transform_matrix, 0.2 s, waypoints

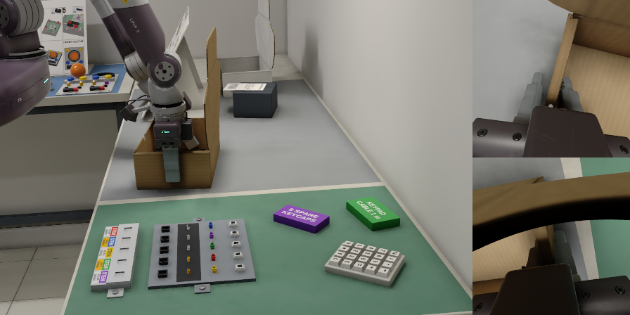R 462 -142 33, 0 0 -100, -2 -100 0, 13. L 477 94 27, 43 18 -88, 6 -98 -17, 25. Base. Camera 643 -1333 513, -4 94 -35, 100 3 -4
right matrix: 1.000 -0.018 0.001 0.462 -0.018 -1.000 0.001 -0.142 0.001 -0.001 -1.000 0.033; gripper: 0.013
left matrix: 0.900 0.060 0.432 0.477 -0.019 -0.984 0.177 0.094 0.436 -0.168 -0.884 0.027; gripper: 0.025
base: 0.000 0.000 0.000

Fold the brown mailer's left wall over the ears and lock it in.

right matrix: 1.000 0.000 0.002 0.461 0.000 -1.000 0.000 -0.143 0.002 0.000 -1.000 0.033; gripper: 0.000
left matrix: 0.894 0.079 0.441 0.477 -0.014 -0.979 0.203 0.097 0.448 -0.187 -0.874 0.014; gripper: 0.023
